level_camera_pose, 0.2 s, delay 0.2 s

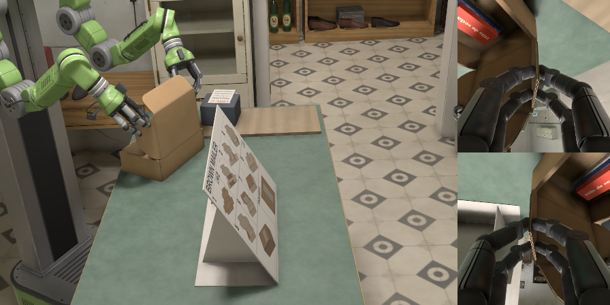R -295 766 1554, 64 77 -2, -6 7 100, 0, tips 19 -8 146, 18 4 145, -18 7 147, -18 -6 146. L -166 766 1771, 31 77 -55, 90 -6 42, 0, tips 19 9 147, 18 -3 145, -18 -6 146, -18 7 146. Base. Camera 949, -3 49 87, 100 6 0
R426692638564577498494507600000t500500500i500500500m500500500r500500500 L458692693531577445590494542000t500500500i500500500m500500500r500500500 B500500500

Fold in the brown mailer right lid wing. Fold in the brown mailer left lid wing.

R426693645563570465549500587000t500525486i500470479m500464475r500533476 L453693690560571463553499585000t500472483i500533477m500536475r500468478
